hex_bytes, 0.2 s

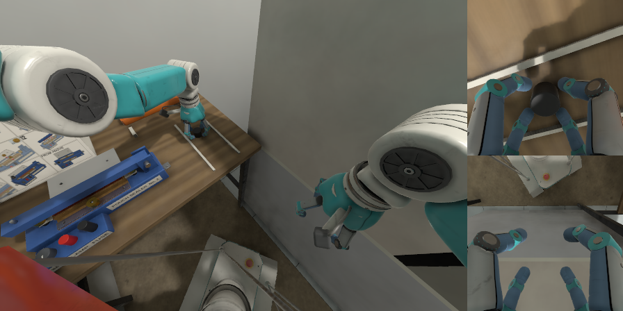R 180 326 82, 1 100 0, 10 0 100, 61, tips 0 -37 123, 38 0 123, 0 37 123, -37 0 123. L -139 434 418, -2 100 -1, -90 -1 43, 45, tips 0 29 123, 30 0 123, 0 -29 123, -29 0 123. Base. Head 20 55. Camera 455, 0 82 57, 100 0 0

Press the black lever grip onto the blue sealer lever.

8008008008008008008348008008008008008008008008008008008008057FE822800805808A38800800800800800800800800800800800800800800800800800
